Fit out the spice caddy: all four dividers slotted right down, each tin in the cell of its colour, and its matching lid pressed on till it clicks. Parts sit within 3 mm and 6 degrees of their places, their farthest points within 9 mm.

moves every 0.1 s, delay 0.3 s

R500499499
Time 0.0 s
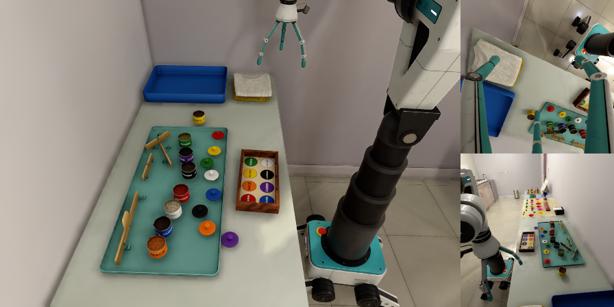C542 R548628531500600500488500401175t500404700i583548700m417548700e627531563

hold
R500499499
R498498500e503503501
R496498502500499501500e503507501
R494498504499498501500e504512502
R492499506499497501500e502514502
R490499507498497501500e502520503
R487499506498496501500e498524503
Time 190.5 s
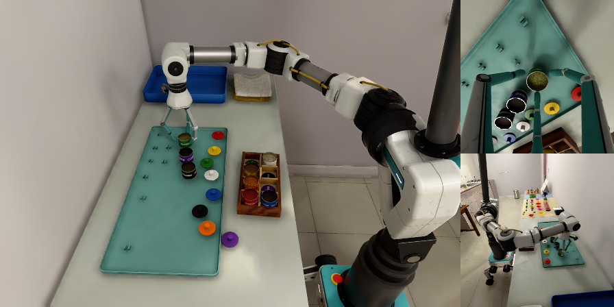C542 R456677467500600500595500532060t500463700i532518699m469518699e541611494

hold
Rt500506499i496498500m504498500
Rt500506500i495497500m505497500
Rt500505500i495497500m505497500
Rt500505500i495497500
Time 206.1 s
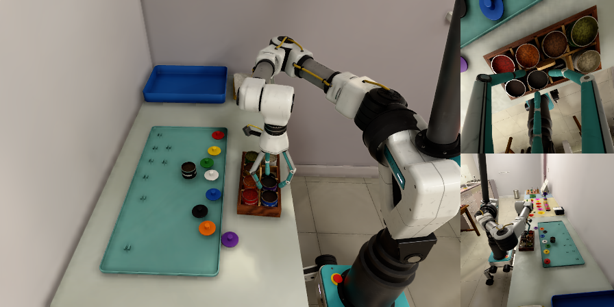C542 R530674409501600501583498555058t500464700i531517699m469518700e544608495

R443488516e501498501
R437494518500501501500e499501500
R435498518e495503497
R434499519e492502494
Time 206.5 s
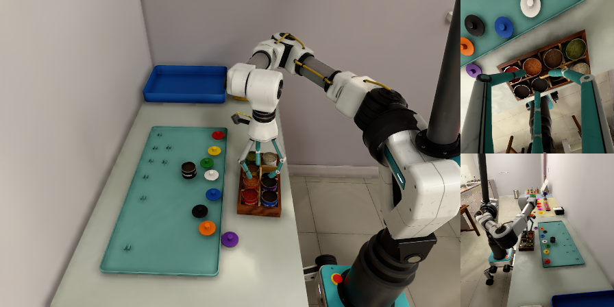C542 R520664412502600501583498555058t500464700i531518699m469518700e544605495

R434499518
R433499519500500502500
R434500518
R435503518
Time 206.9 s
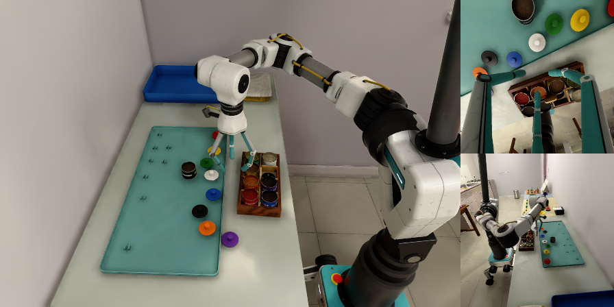C542 R502664417502600500584498555058t500464700i531518699m469518700e542605494

R438507517
R447513515
R463519511
R478519506
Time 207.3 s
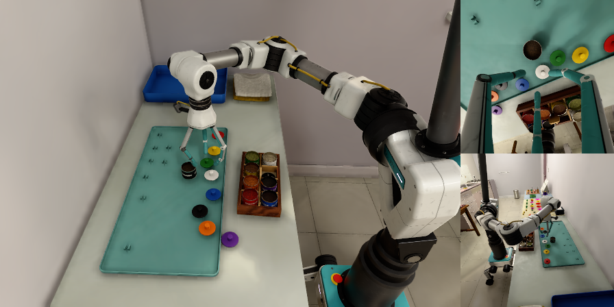C542 R477664424501600500584499555058t500464700i531518699m469518700e537606489

R491514503
R497508500
hold
hold
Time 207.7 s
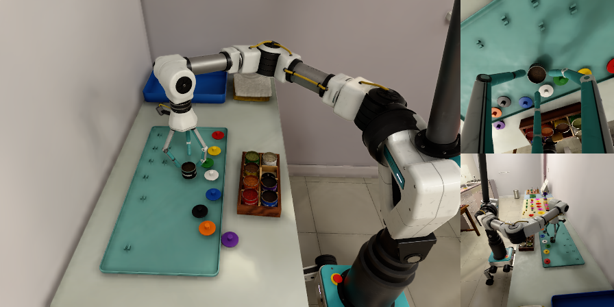C542 R465670427501600500584499555058t500464700i531518699m469518700e532608485

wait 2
R501502499t500499500i501501500m499500500
R501506499
R502510498
R502512498
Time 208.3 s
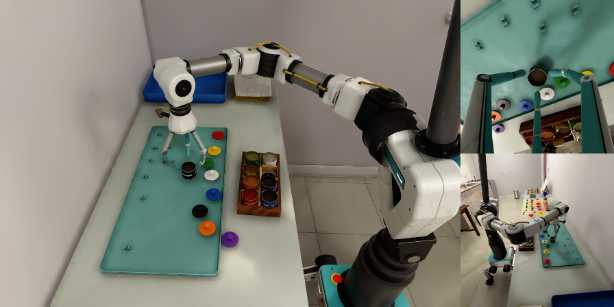C542 R464672428500600500584500555058t500464700i531518699m469518700e532609485

R502512498
R501510499
R501506499
hold
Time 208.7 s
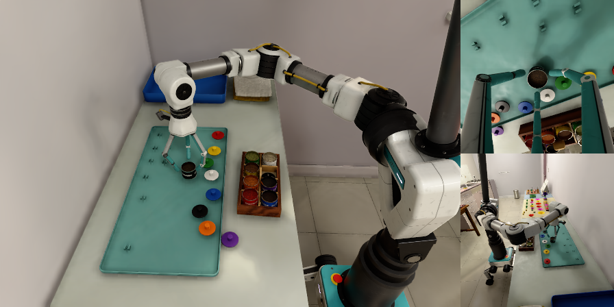C542 R464674427500600500584500555060t500463700i532518699m469518700e532610485

hold
hold
Rt500503500i498499501m502499500
Rt500505500i496498501m504497500
